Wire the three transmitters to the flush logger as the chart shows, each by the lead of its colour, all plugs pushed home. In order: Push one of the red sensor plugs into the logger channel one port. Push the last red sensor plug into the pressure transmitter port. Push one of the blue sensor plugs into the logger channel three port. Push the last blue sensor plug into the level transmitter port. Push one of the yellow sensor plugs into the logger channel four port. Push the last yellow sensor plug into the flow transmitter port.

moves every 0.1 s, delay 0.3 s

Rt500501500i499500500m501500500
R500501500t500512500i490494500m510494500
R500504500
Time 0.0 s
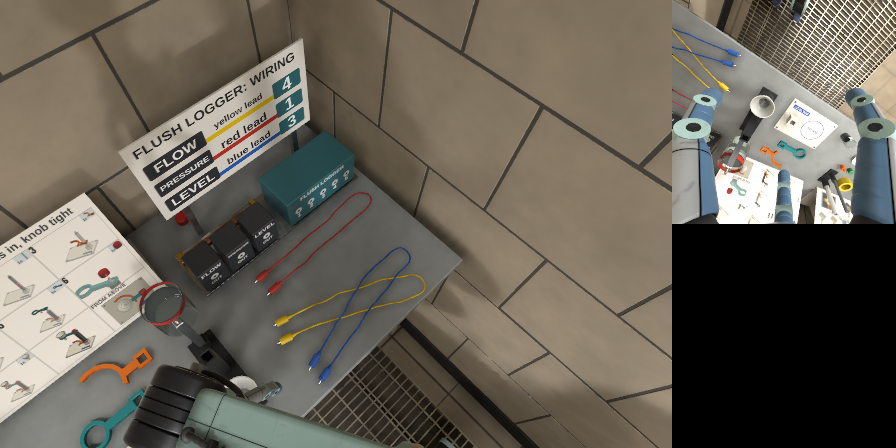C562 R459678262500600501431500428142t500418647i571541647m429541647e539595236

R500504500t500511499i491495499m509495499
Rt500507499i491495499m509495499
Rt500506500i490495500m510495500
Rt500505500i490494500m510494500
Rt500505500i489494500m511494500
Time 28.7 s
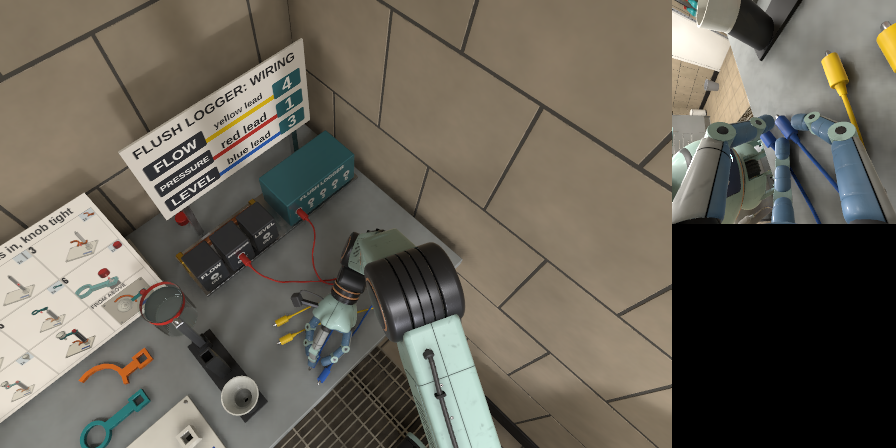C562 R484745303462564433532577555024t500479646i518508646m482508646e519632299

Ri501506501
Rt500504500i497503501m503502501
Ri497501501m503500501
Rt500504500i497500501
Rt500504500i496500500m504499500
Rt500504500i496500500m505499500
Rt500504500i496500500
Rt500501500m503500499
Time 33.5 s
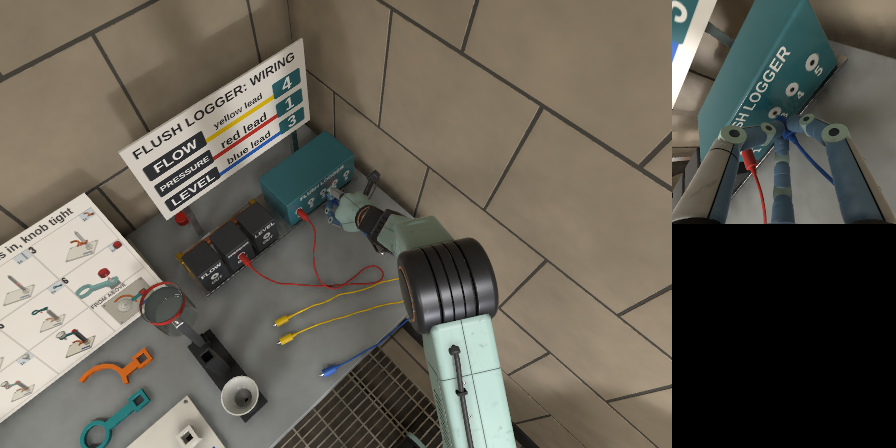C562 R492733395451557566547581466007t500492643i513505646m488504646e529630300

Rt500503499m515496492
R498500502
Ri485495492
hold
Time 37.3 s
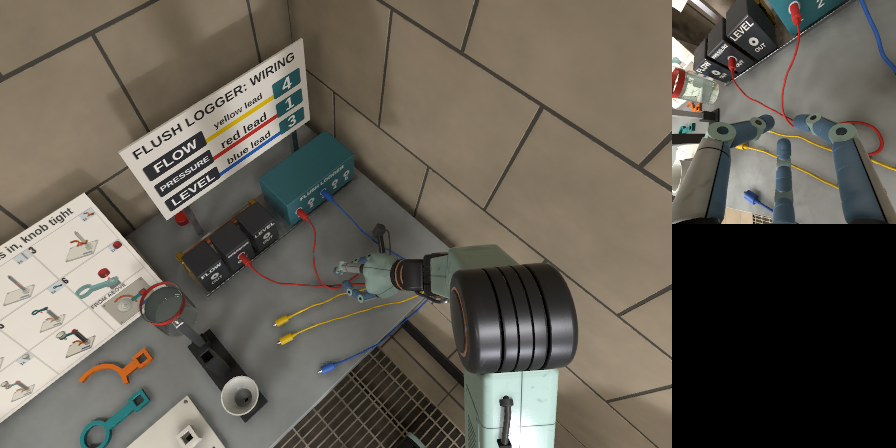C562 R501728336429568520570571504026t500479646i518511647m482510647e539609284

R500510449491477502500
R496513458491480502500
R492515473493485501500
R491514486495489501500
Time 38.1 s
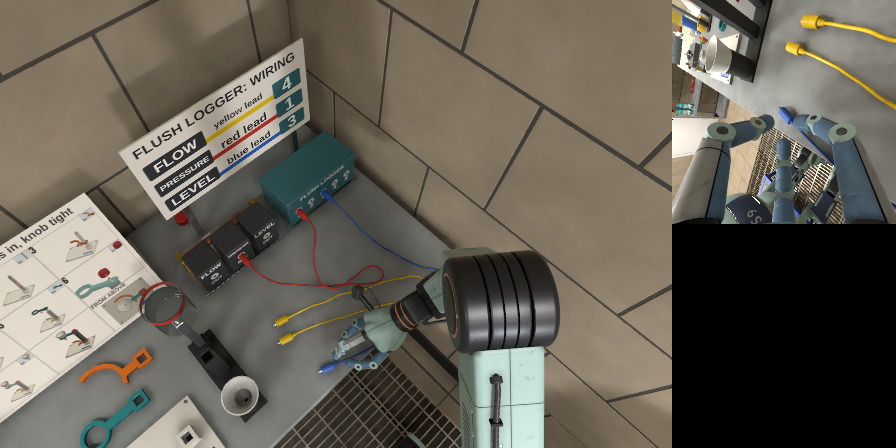C562 R499737302430564469559577526026t500479646i518511647m482510647e538616290

R495504497
R489508493501501500500
R487511492
R489512492501501500500
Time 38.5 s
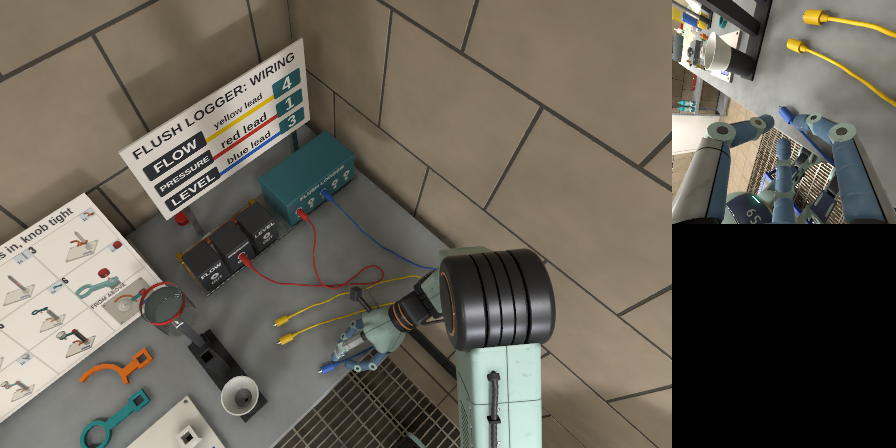C562 R498737302430564469558577527026t500479646i518511647m482510647e537616291

R492512495500501500500
R495510497
R497508498
R498506499499500500500
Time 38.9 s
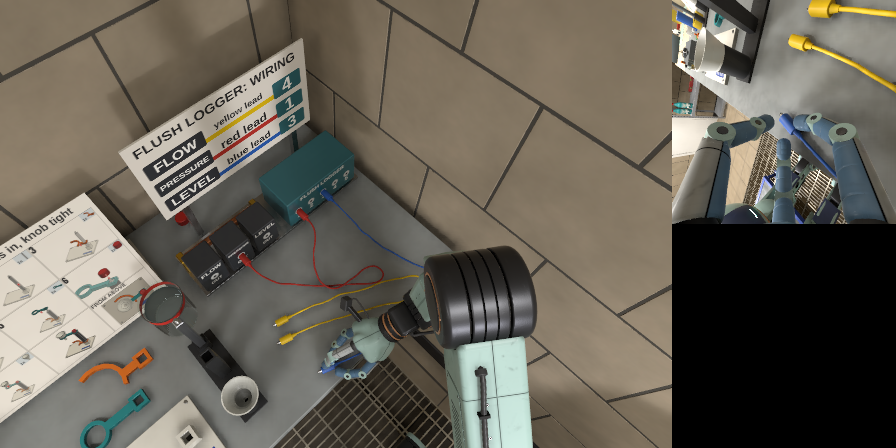C562 R493742299430564470559576527026t500479646i518511647m482510647e534619293

hold
Ri501502500
R499502499m500502501
Ri501503500m499503501
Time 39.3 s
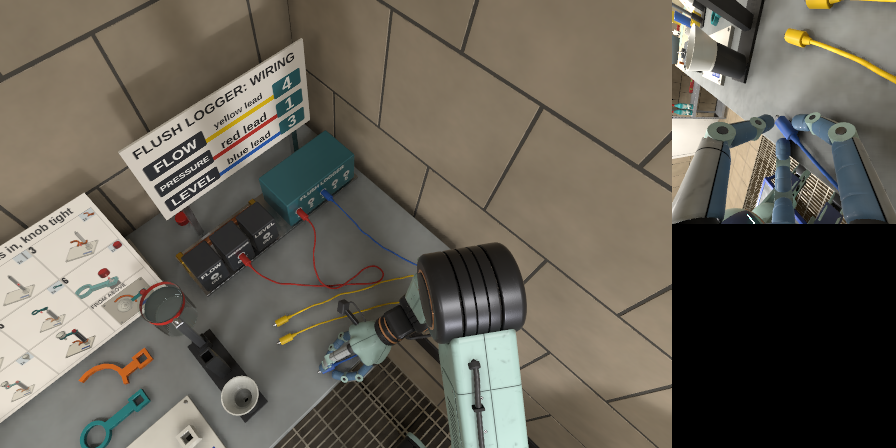C562 R492745298429564470559577526025t500479646i518509646m482509646e533621294

Rt500505500i497500501m504500501
hold
Rt500505500i496500501m504500501
R500501500t500505500i495499500m505499500
Rt500505500i495499500
Rt500502499i496500498m504499498
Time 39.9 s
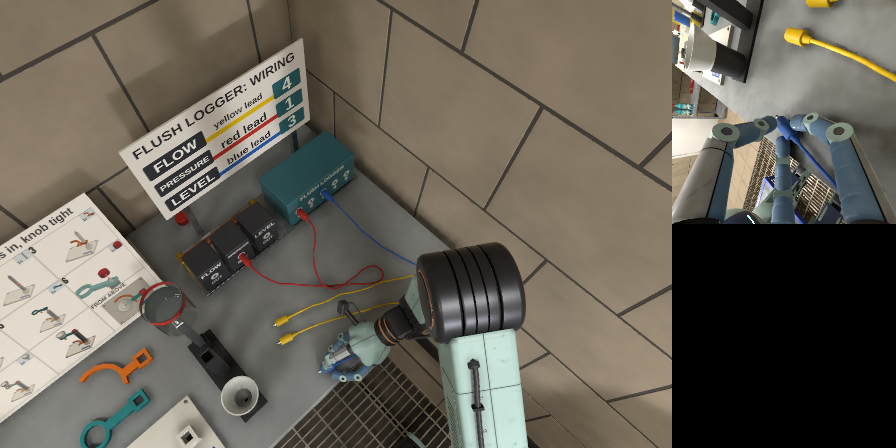C562 R492745298429564470559577526017t500483646i515507646m485507647e533621295

Rt500503498i492498496m508497496
Rt500503497i492498495m509497495
hold
Rt500501499m508498496
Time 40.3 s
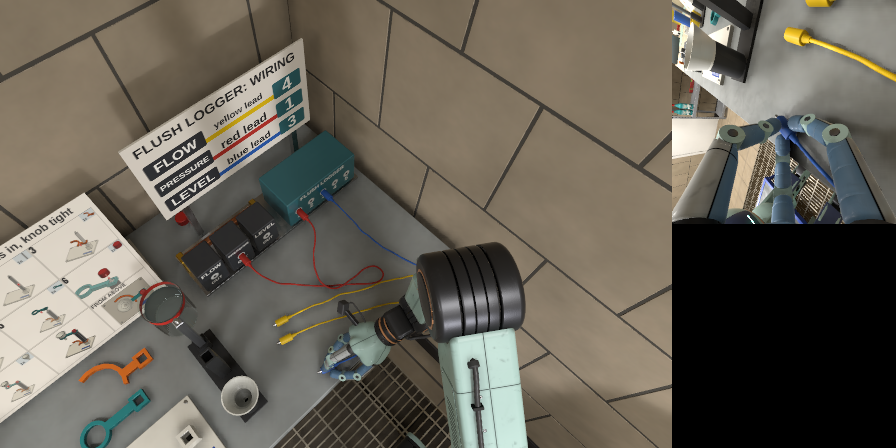C562 R492745298430564470559577526012t500488646i514506646m487506646e533621295

R500499500
R500492501502500500500
R499484502503501500500
R497476506505504500500
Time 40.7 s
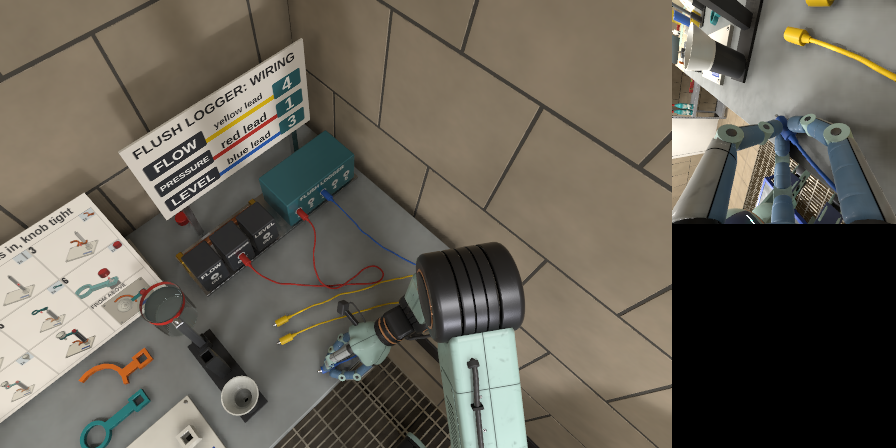C562 R492745298430564470559577526010t500489644i514505645m487505646e533621295

R495472511506509499500
R490474523505516499500
R485481533503521499500
R482490540500525499500
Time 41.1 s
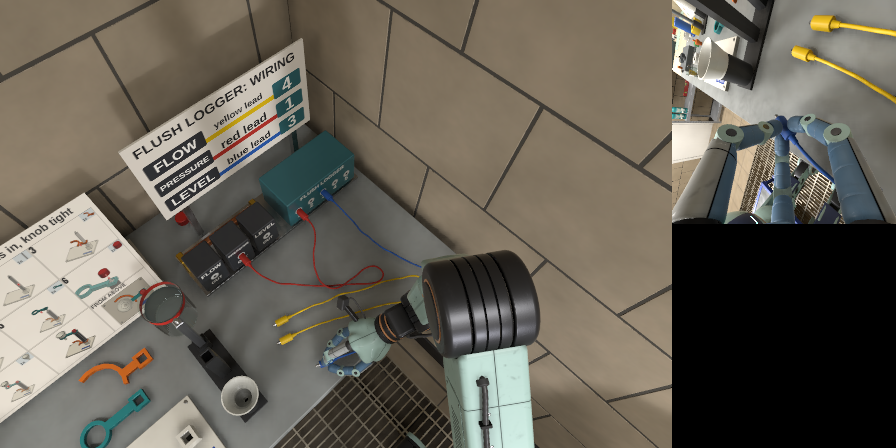C562 R491736301428567479561574527010t500489644i514505645m487505646e533612286

R481497543498527500500
R481500543497528501500
R481501542497528501500
R481501542496529502500
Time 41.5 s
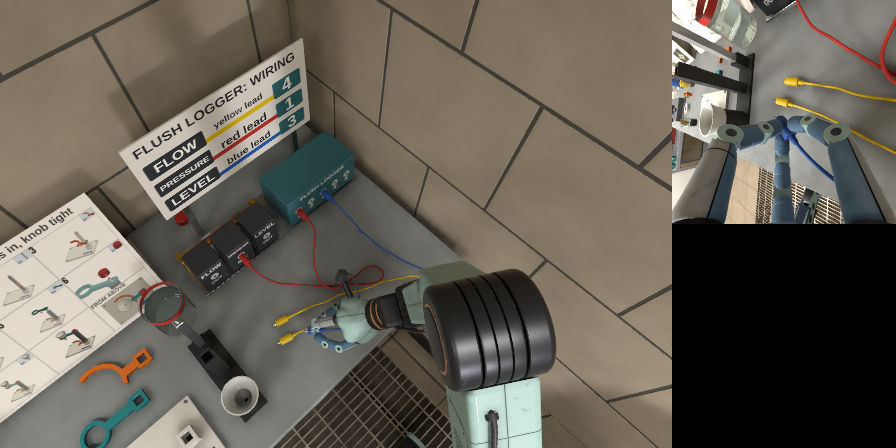C562 R483730318426568506568573504010t500489644i514505645m487505646e531608281

R481501543495529504500m508499497
R480501545495528506500
R478502545495527506500
R476504543495524507500
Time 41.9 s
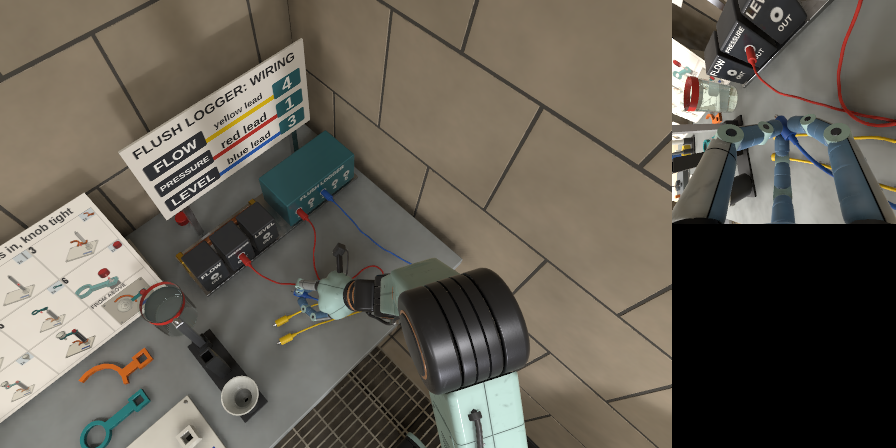C562 R475730338432566531560575471010t500489644i514505645m487505646e525611281

R476505538497519507500
R481506528499511504500
R486506519501505502500
R492504510
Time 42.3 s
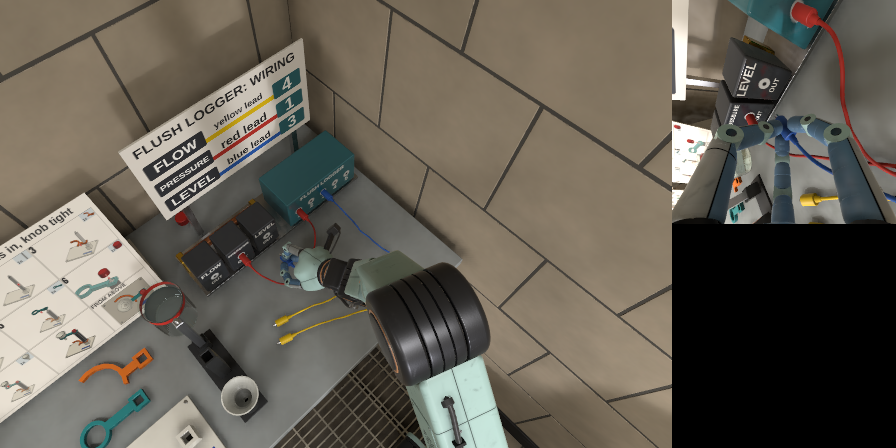C562 R465731356439563549538577449010t500489644i514505645m487505646e517617285

R497501504501500501500
hold
R501500500
hold
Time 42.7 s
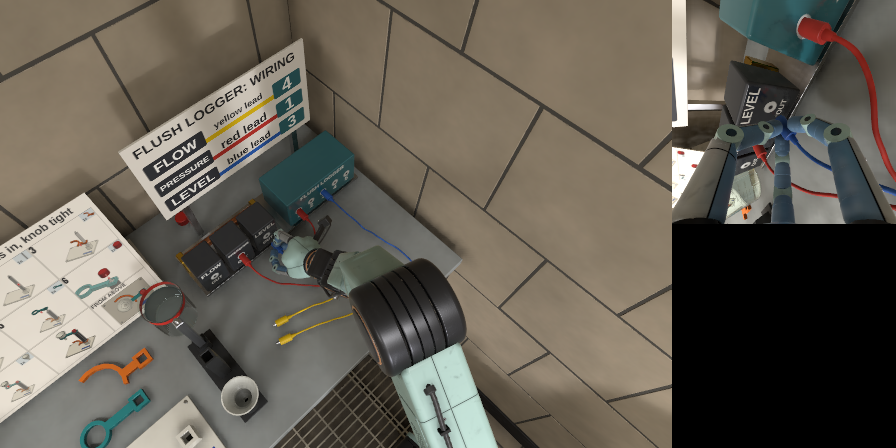C562 R461733362440561551534578448010t500489644i514505645m487505646e515621288

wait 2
R498501502t500503499i488497495m512497494
R495501504t500504498i487496494m513496493
R494500506
R495500506i486496493m513496493
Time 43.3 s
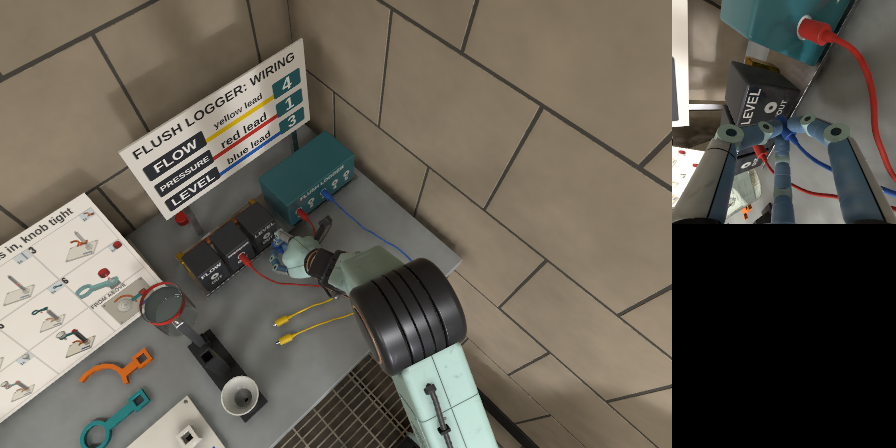C562 R461733362440561551534578448010t500489644i514505645m487505646e515621288

R496500505
R496500504
R496500504t500502499
R496500504
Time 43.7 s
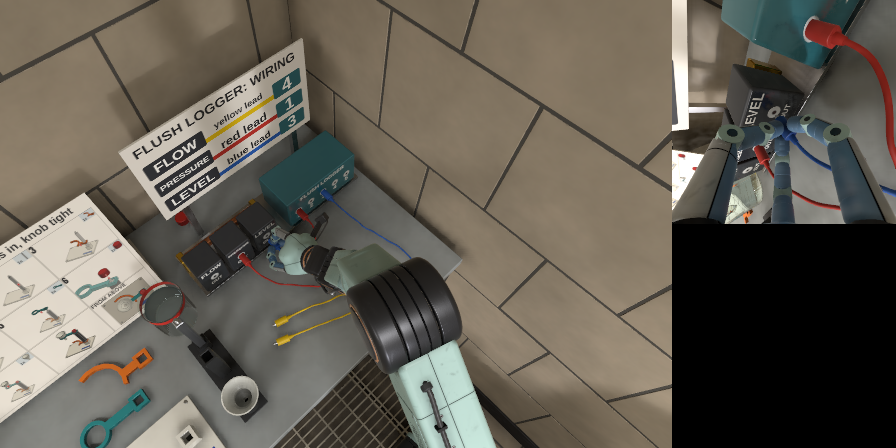C562 R459733364439561551534578448008t500491643i513505645m488504645e514622289

R496500503
hold
Rm514497493
hold
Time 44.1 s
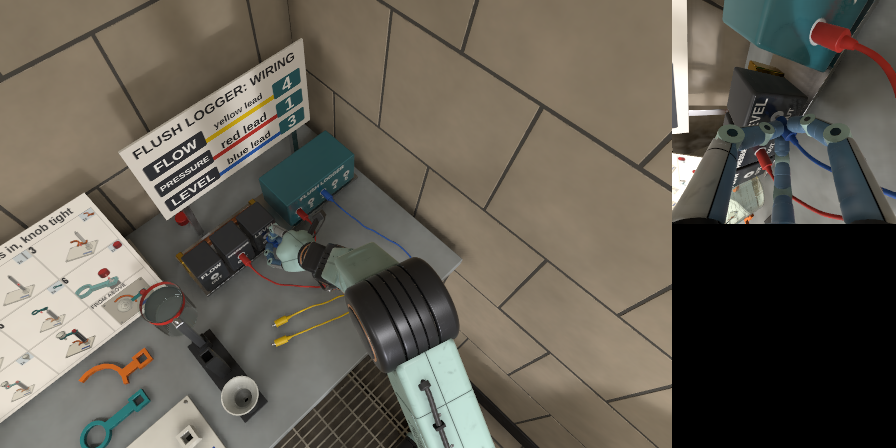C562 R458733366440561551534578448008t500491643i513505645m488504645e514623289

Rt500503499i484494492m516496492
Rt500506497i479492488m520493488
Rt500507496i479492487m521493487
R498500502t500506497i478492487
R497500502
R497500503500501500500
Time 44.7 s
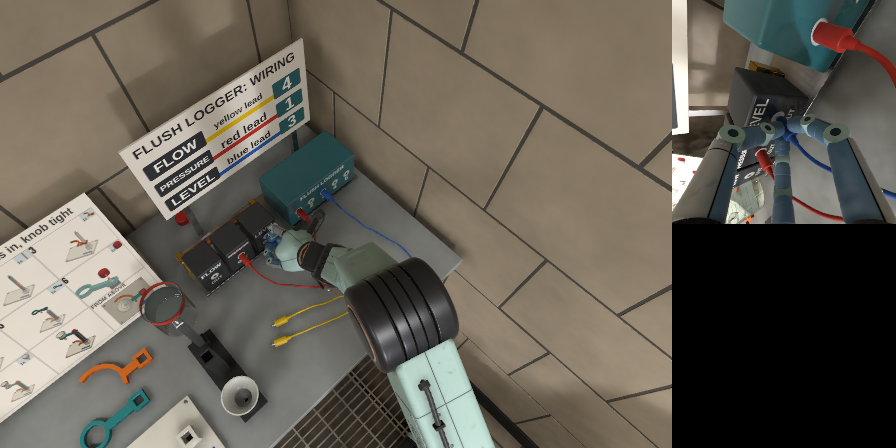C562 R458733366440561551534578448007t500492642i513505645m488504645e514623289

R496500503
R496500503
R496500503
R496500504m521493488
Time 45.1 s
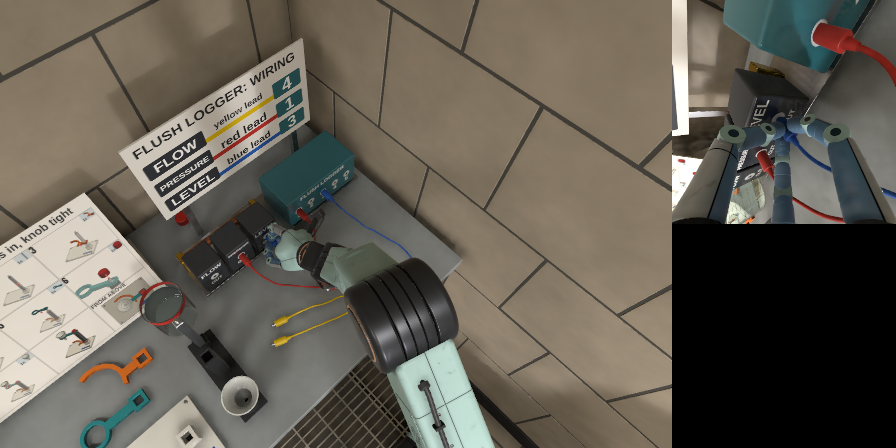C562 R457733366440561552534578447006t500493642i513506645m488505645e513623289

R495500504t500504498
R495500505
R494500505m521493488
R494501505
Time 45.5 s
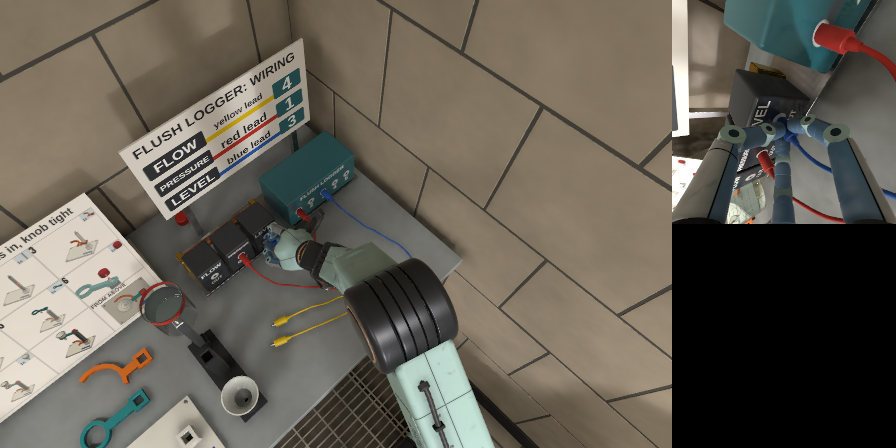C562 R457733366440561552534578447006t500493642i513506645m488505645e513623289

R495501505i478492487
R495500504
Rm521493488
hold
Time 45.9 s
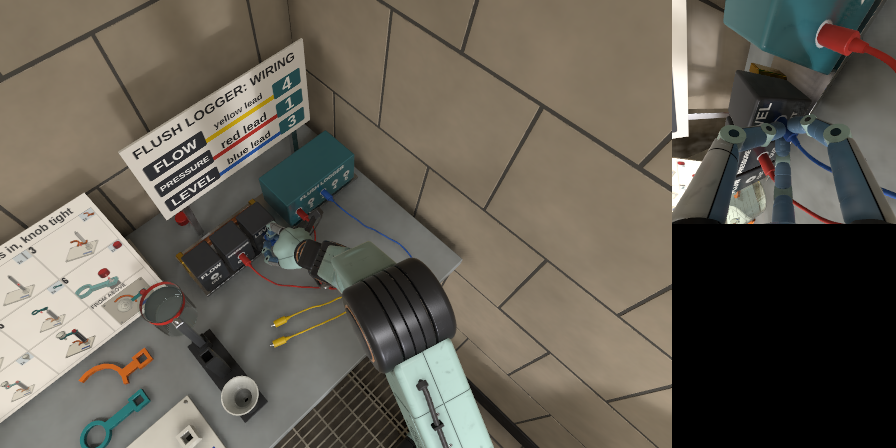C562 R457733367440561552534578447006t500493642i513506645m488505645e513624289

Ri478492487m521493488
R496500503t500502499i483494491m516494492
R498500501t500501500i494498498m506498498
R501500499t500499500i501500500m499500500
R502499497t500497500i502501500m497502500
R504497495t500496500i503502500m497502500
R509491489t500496500
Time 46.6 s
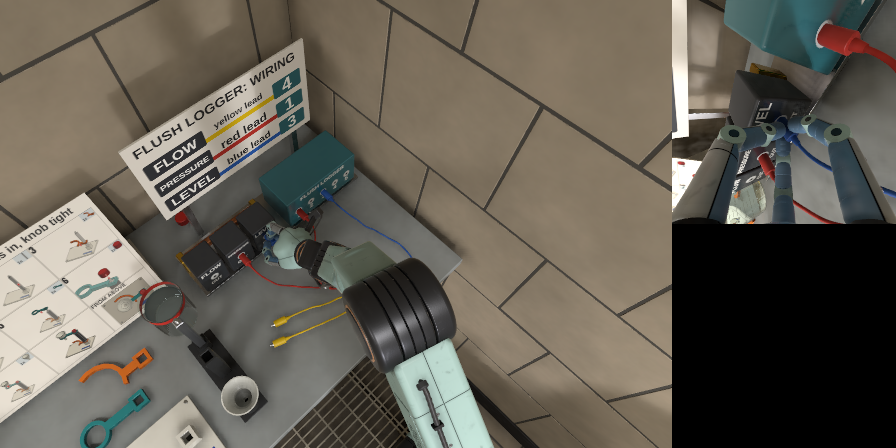C562 R457733367440561552534578447008t500493643i514506646m488506645e513623289

R513486484500499499500
R517485478502491498500t500495501i500501500m498502500
R518489473504481497500t500494503i501502501
R517495473505474498500t500493503m498502501
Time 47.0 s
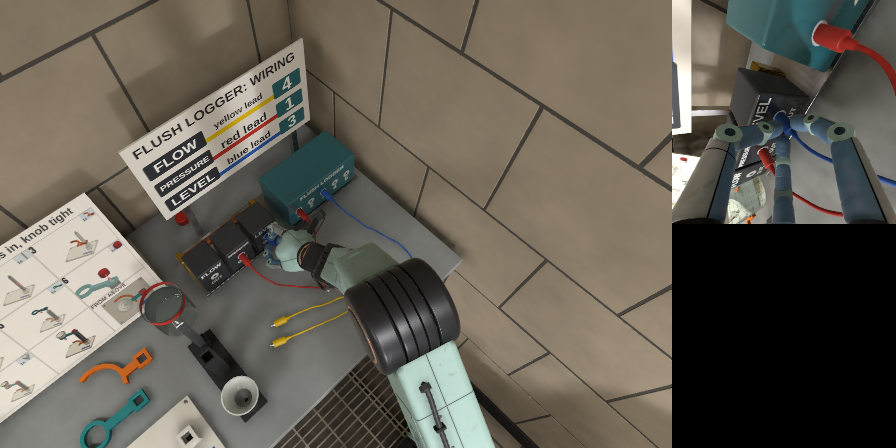C562 R459730363440561552534578448015t500489643i517508646m485507646e515619286

R516500473505471498500t500495503m498502501
R514503474504470499500t500496501i501501500
R512505477503470499500t500498501
R511506478502470499500
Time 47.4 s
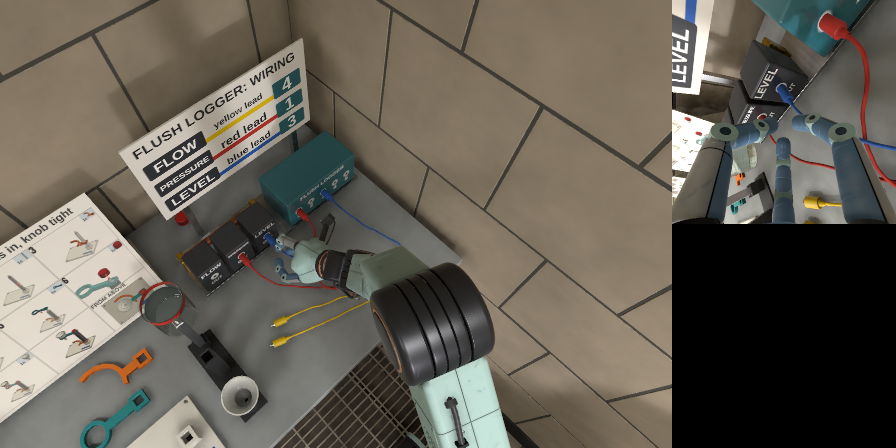C562 R467726352429561537550579466022t500482645i518510647m483509646e523615285

R509507479502470499500
R507508479501470499500
R505510479500470498500
R502511482500473498500
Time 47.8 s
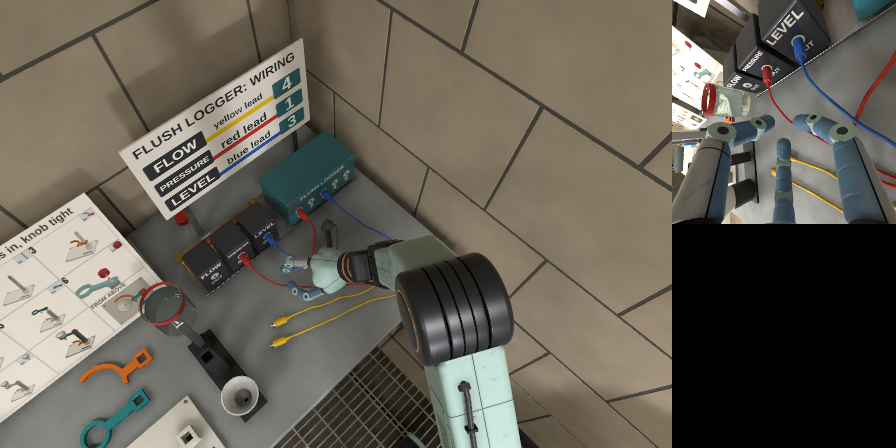C562 R471728340421561506561579495026t500479647i518510646m482510646e528618290

R499512485500477498500
R495512489500483498500
R494511493500489499500
R496506497500495500500
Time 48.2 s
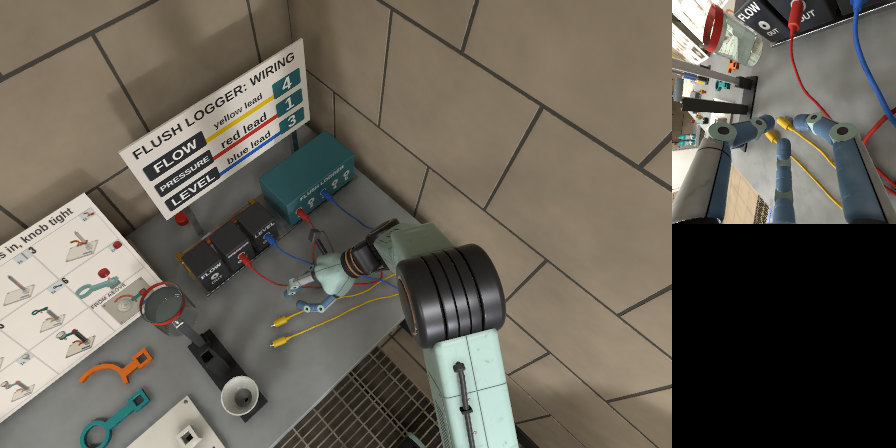C562 R473733331427563475560577521026t500479647i518510646m482510646e526625296

hold
hold
R494504496
R489509492500499500500
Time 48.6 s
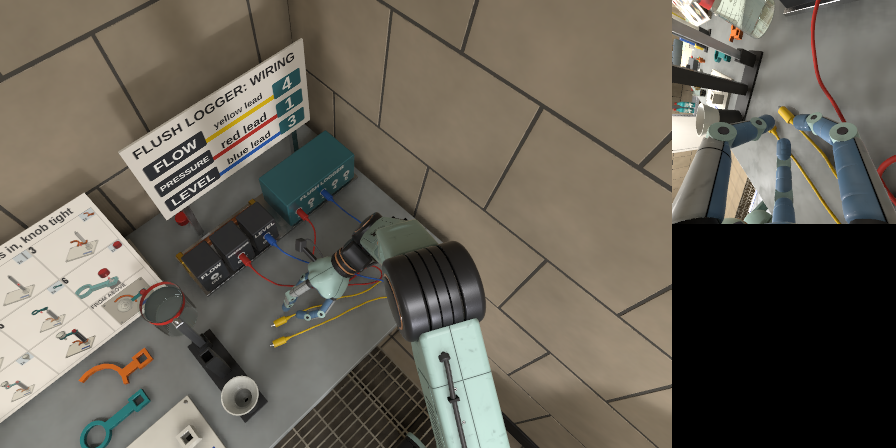C562 R472736328432564465557577530026t500479647i518510646m482510646e524628297

R487511490
R489512491
R492513494
R495511496
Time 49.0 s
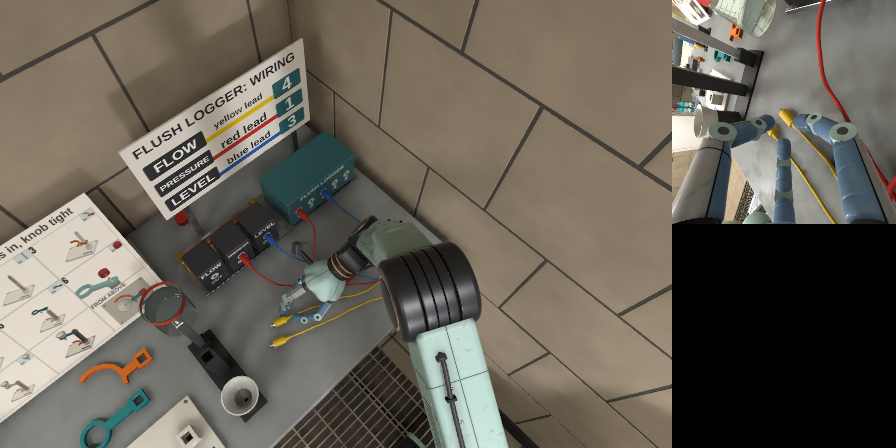C562 R468739326432564464557577530026t500479647i518510646m482510646e522629298

R497509498
R498507499
R499503500499500500500
hold
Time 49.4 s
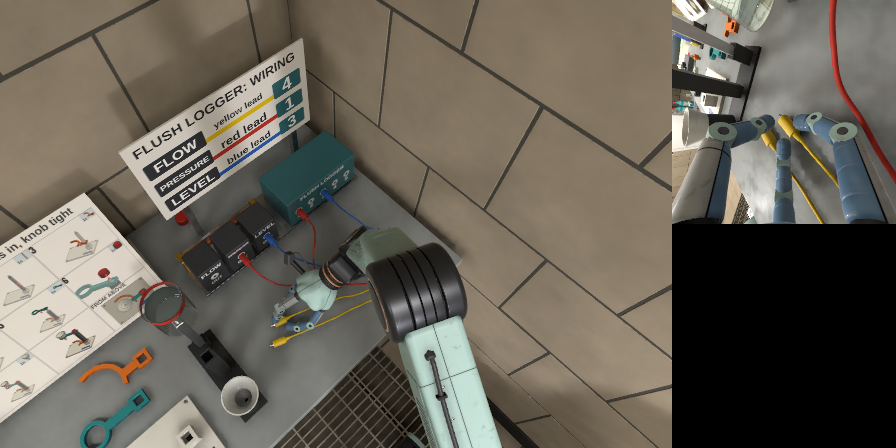C562 R465744323432564464557577530026t500479647i518510646m482510646e519632299

Ri500503501m499503501
hold
Rt500505500i497501501m504500501
Ri496500501
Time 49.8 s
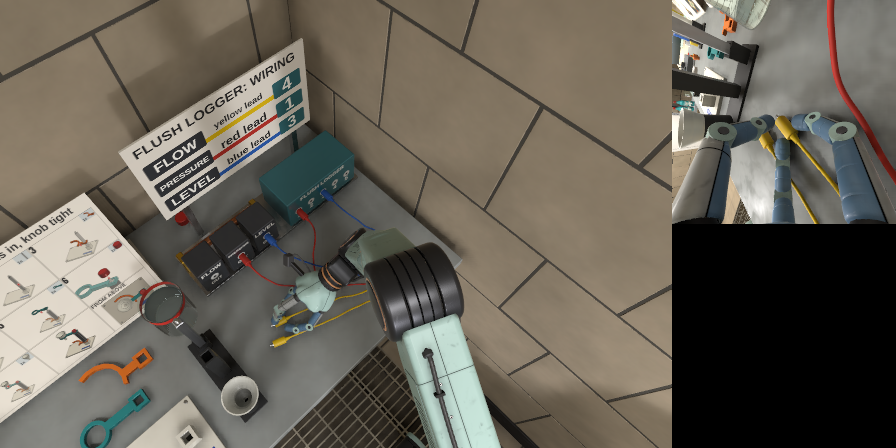C562 R465745323432564464557577530024t500479647i518508646m482509646e519633299

Rt500505500
Rt500505500i495499500m505499500
Rt500502500i497500500m503500500
Rt500503499i495499498m505499498
Rt500504497i492497496m508497496
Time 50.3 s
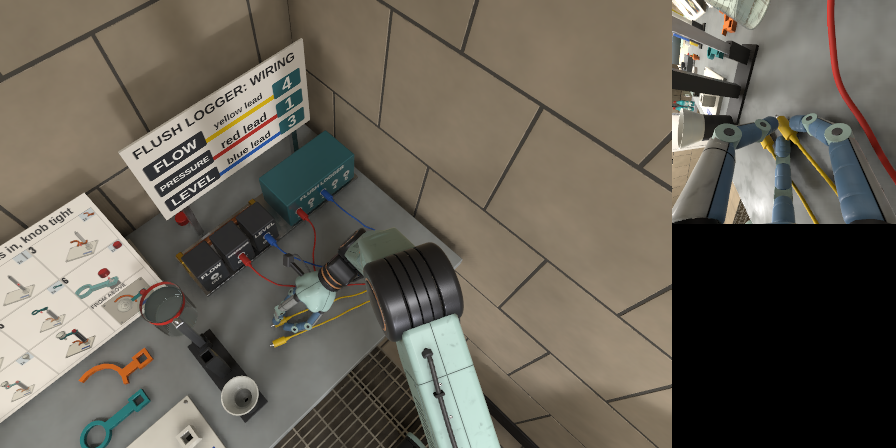C562 R465745323432564464557577530015t500485647i515507647m485507647e519633299

Rt500504497m508497495
Rm508497496
R500500500
R500499500i492498496
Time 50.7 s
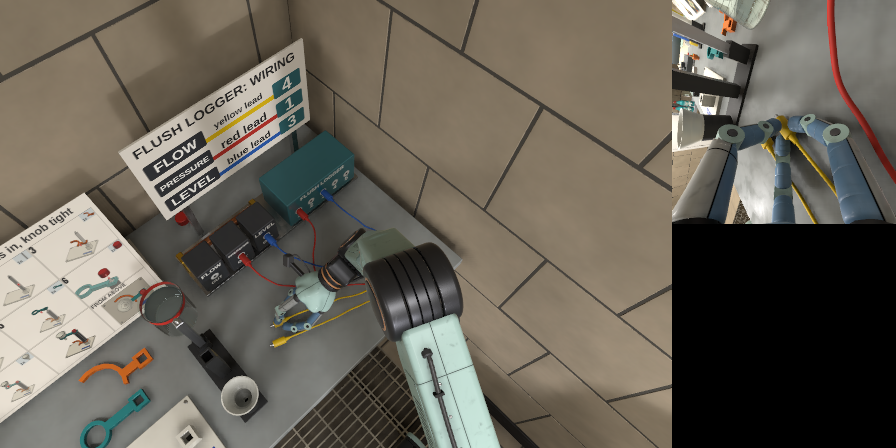C562 R465745323432564464557577530010t500489644i514505646m487506646e519633299

R500492500501500500500
R501484502502501500500
R504477506503504500500
R508473512502508500500
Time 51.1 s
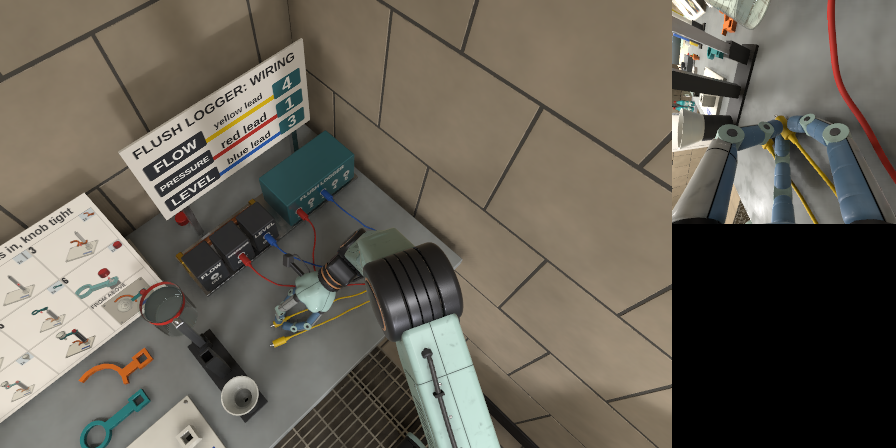C562 R465744323432564464557577530010t500490644i513505646m487505646e519632298

R515475522500514499500m508499497
R521482533498519498500
R525490540496523498500
R527497543495526498500
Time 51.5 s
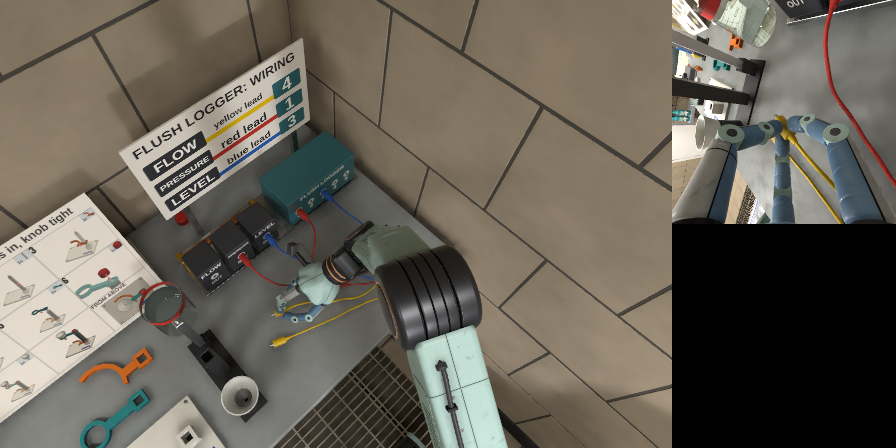C562 R468733329429565475561576524010t500490644i513505646m487505646e524623294

R527500542493527499500
R527500542493527500500i493499497
R527501543493527500500
R526501542493526501500
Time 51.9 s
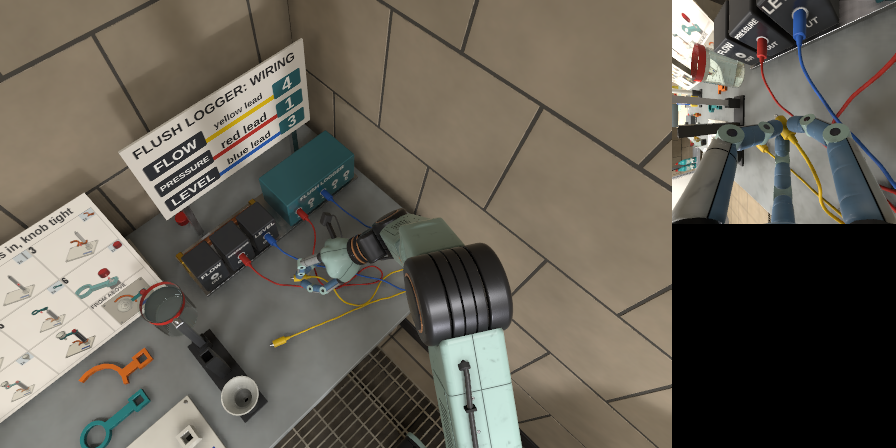C562 R480730348425566497566575494010t500490644i513505646m487505646e531622295

R527500544493527502500
R528500546494527503500
R529501549495526504500
R527502549496524505500
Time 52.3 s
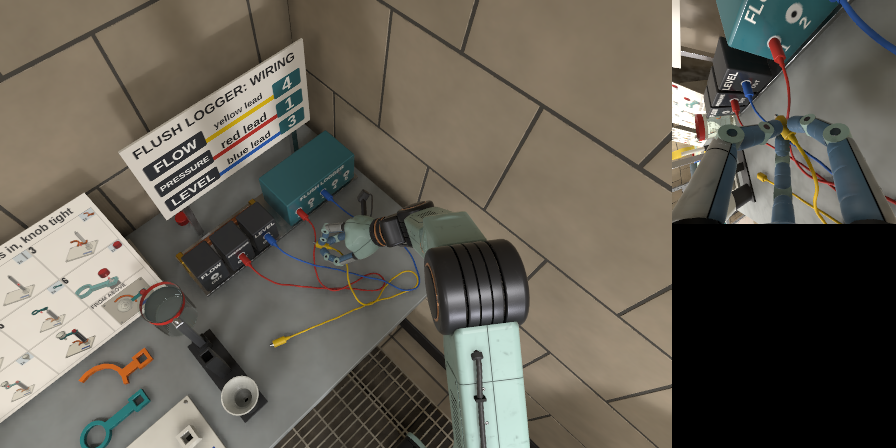C562 R492731368427566520555573460010t500490644i513505646m487505646e537625298

R518503547498520505500
R507505542500514504500i492499497
R498507531502507502500
R492506520503502501500
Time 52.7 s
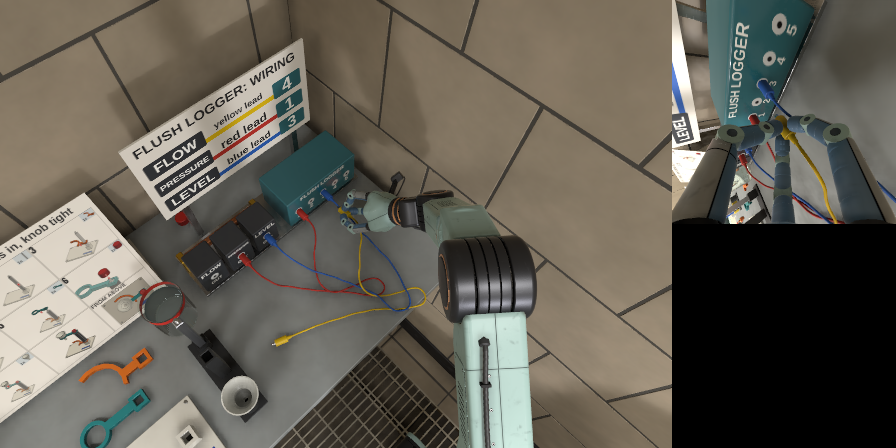C562 R503731389433563540532573439010t500490644i513505646m487505646e541631303

R493503510
R497501503
R499501500501500500500
Rm508499496
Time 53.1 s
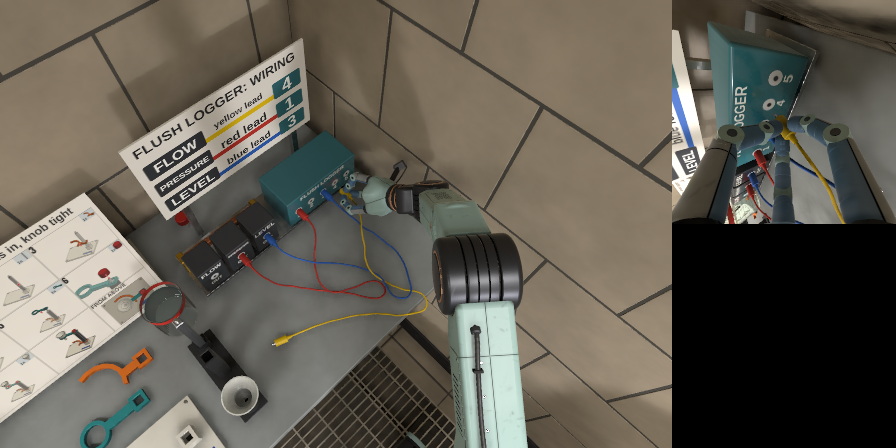C562 R501733399434560545527575439010t500490644i513505646m487505646e541638307

R500500500
hold
Rt500502500i491497496m510498496
R499499503t500504499i487495494m513496494
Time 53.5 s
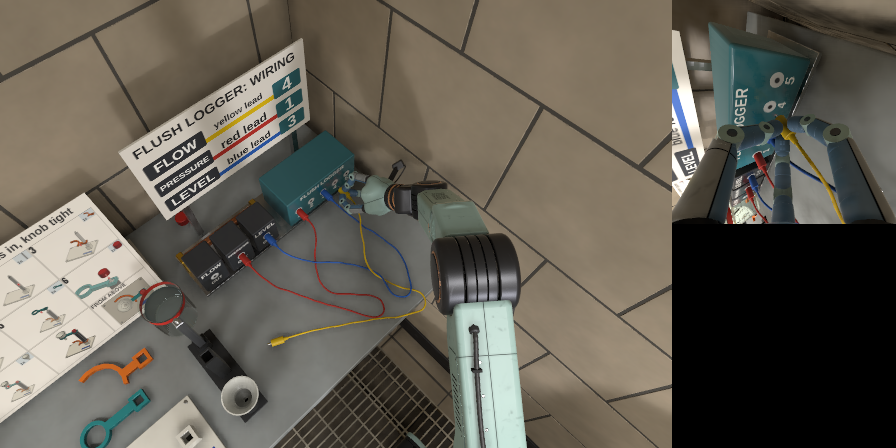C562 R501733400434560545527575440010t500490644i513505646m487505646e540638307

R498499506t500504498i487495493
R496499506m513496493
R495499505i487496493
R496500504
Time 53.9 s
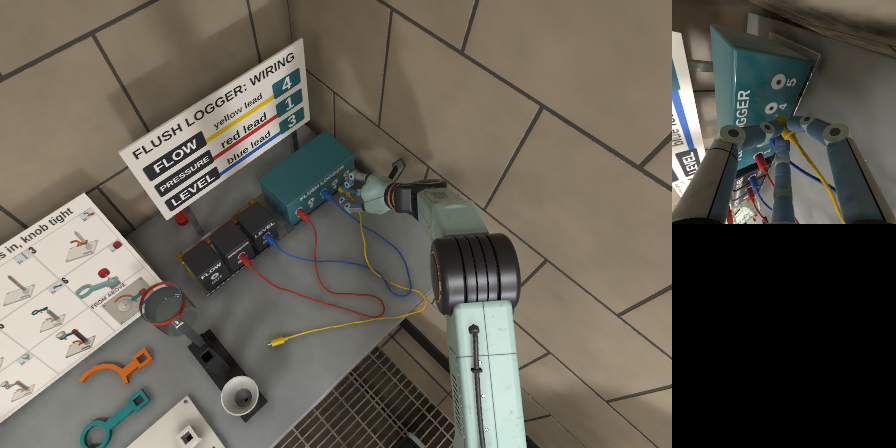C562 R501733401434560545527575440008t500491644i513505646m487505645e540639307

R496500504
R496500504
R496500504
R497500503m513497494
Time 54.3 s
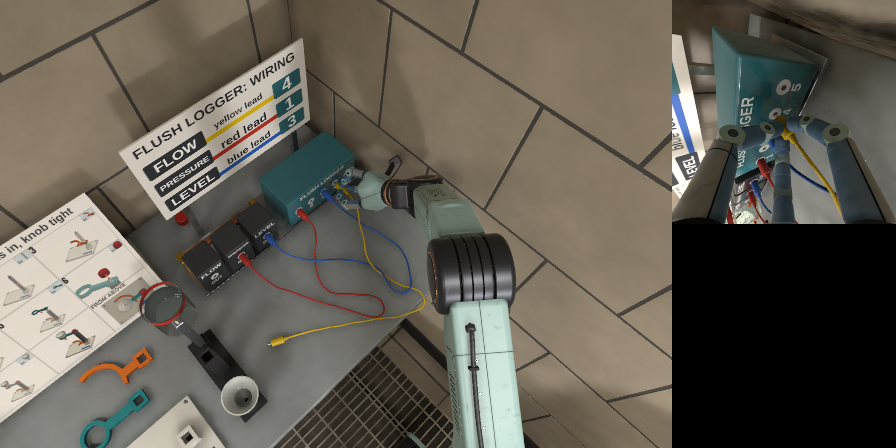C562 R499733403434560545527575440008t500491644i513505645m487505645e539640308

hold
hold
Rt500507496i481493489m519493489
Rt500508496i480492488m520492488
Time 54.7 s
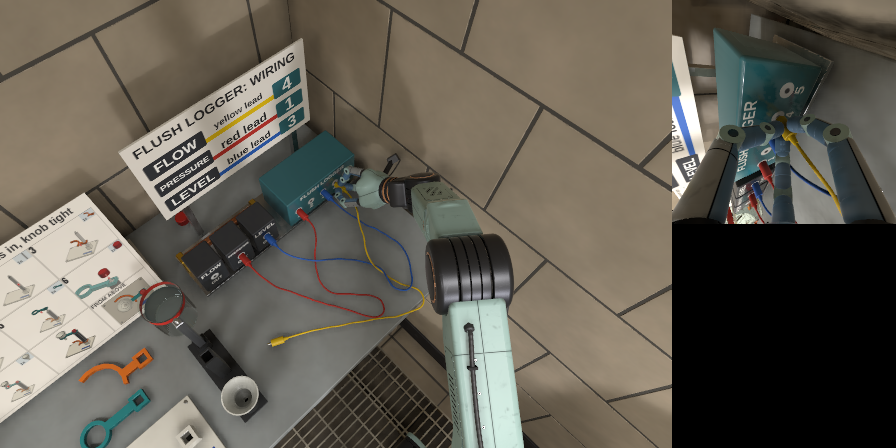C562 R498733404434560545527575440008t500492643i513505645m488505645e539641308

R498500502i479492488m521492488
hold
R497500502m521492487
R497500503i479492487
R497500503
R497500503
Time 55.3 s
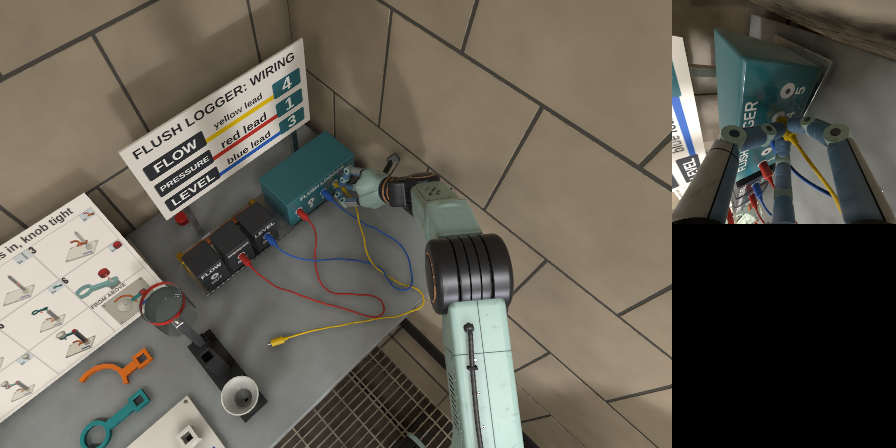C562 R498733404434560545527575440007t500493643i513505645m488505645e539641308

R496500504
R495501504t500505497i479492488
R495501504i480492488m521492488
R495501505501501500500
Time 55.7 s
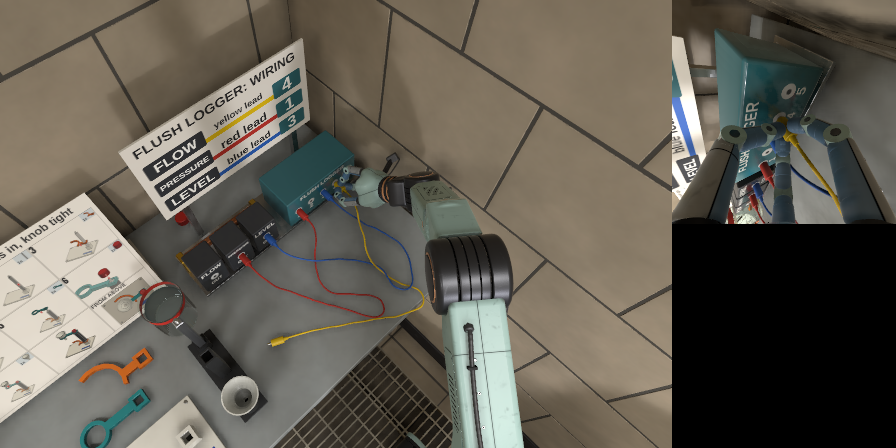C562 R498732404434560545527575440006t500494642i512506645m488506645e539641308

R494501505m521492488
Ri479491488
R495500504i479492488m521492487
R496500504500500501500t500504498
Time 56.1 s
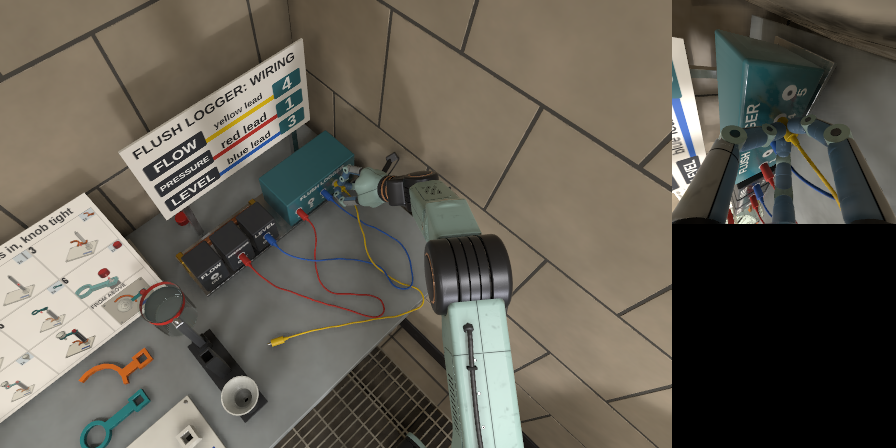C562 R497732405435560546527575440006t500494642i513506645m488506645e538641308

Rm521492488
hold
hold
R498500501t500502499i489496495m511496495
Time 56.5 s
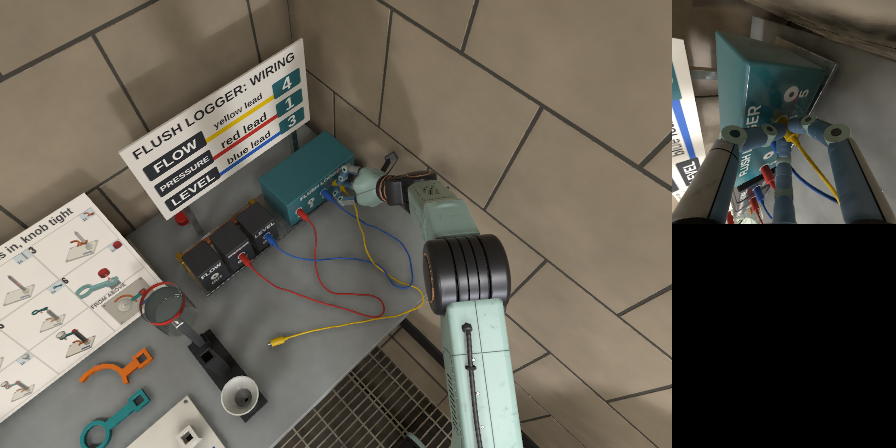C562 R497733405434560546526575439006t500494642i513506645m488507645e539642308

R501499499t500499500i499500500m501500500
R502498498t500498500i501501500m498501500
R504496495t500496500i503502500m497502500
R507491489499501500500t500495500m497502499
R509486482498501499500
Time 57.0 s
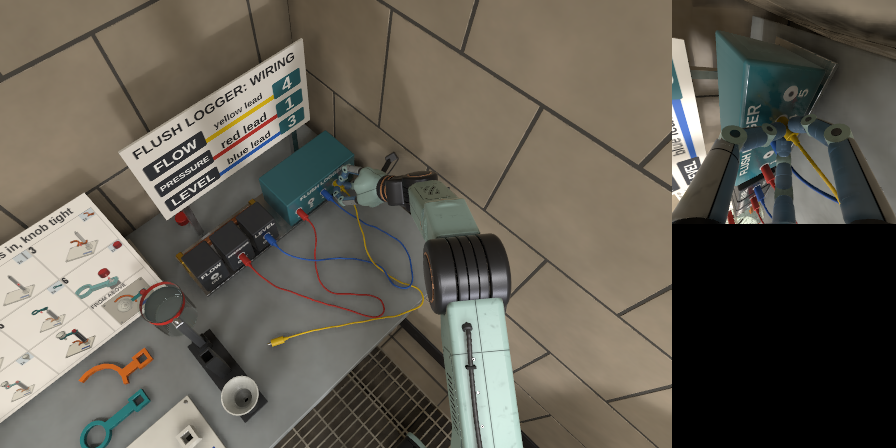C562 R497732405434560546526575440009t500493642i514507646m487507646e539641308

R506484469499497497500t500495501m498501500
R501486457500491496500t500494503i501501500m498501501
R492492449501485495500t500493503i501502500
R485499444502481494500t500494503i501502501m498501501
